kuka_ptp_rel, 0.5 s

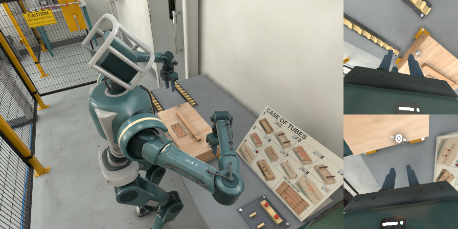R joints 74 61 -79 123 83 -92 -28, 373 -234 144, 0 0 -100, 100 0 0, 30. L joints 79 71 -75 122 -91 96 -108, 374 297 192, 1 2 -100, 35 -94 -1, 42. Torso joints 391. Base. Camera -36 -741 941, 27 70 -66, 90 -42 -8

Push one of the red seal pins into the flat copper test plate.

R: PTP_REL {A1 -2.43, A2 10.62, A3 -0.92, A4 -13.90, A5 0.15, A6 6.66, A7 -23.83}
L: PTP_REL {A1 -0.17, A2 0.01, A3 -0.11, A4 0.02, A5 -0.20, A6 -0.20, A7 0.00}
SET_torso({t1 1.6})
